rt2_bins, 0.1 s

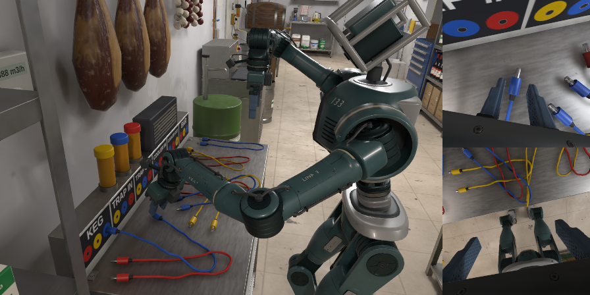R 352 -15 320, 0 0 -100, 0 -100 0, 110. L 608 183 43, 37 -18 -91, -44 -90 0, 32. Base. Camera 273 1003 647, 16 -90 -42, -98 -19 3

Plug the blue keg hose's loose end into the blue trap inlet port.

0 128 128 128 128 128 128 0 128 128 123 128 128 128 181 128 128 128
